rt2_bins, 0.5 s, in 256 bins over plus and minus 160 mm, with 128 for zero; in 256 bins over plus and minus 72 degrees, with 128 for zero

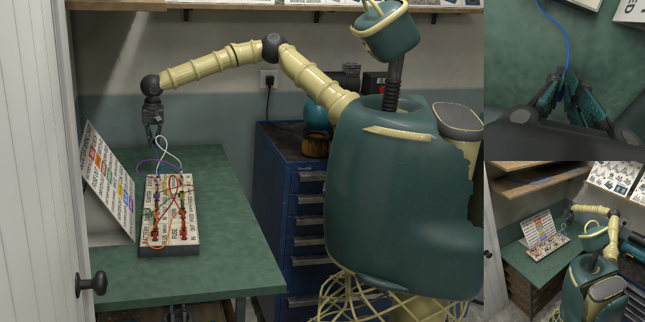R 870 -347 127, 4 -11 -99, 95 32 1, 11. Base. Camera 212 1372 813, 16 -91 -38, -98 -19 4

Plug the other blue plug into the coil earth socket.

0 77 147 172 112 123 76 239 128 128 128
